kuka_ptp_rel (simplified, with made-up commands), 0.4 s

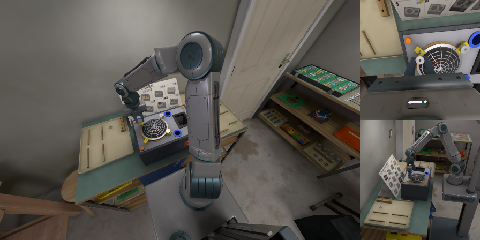R joints 26 28 56 112 -29 55 -135, 486 142 1072, 0 0 -100, -2 -100 0, 23. Torso joints 592. Base. Camera -7 118 1598, 58 -27 -77, -42 -91 0

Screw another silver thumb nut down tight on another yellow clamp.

PTP_REL {A1 1.66, A2 2.02, A3 2.30, A4 -0.50, A5 -2.28, A6 0.39, A7 -9.39}
GRIP(16.8)
